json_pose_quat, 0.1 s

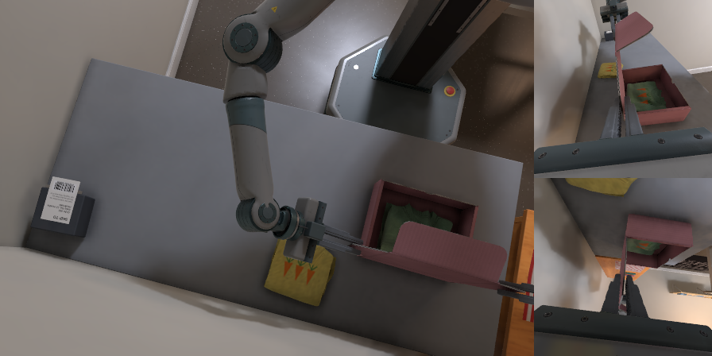R 711 -169 226, 0 86 -50, -100 0 1, 12. L 712 182 202, 1 -86 -51, -100 -1 0, 8. Base. Camera 797 -349 1245, -18 -5 -98, -27 96 0
{"right": {"position": [0.711, -0.169, 0.226], "rotation": [0.351, -0.612, 0.615, 0.353], "gripper": 0.012}, "left": {"position": [0.712, 0.182, 0.202], "rotation": [0.348, 0.617, -0.610, 0.354], "gripper": 0.008}, "base": [0.000, 0.000, 0.000]}

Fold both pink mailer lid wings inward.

{"right": {"position": [0.711, -0.158, 0.219], "rotation": [0.351, -0.612, 0.614, 0.354]}, "left": {"gripper": 0.009}}
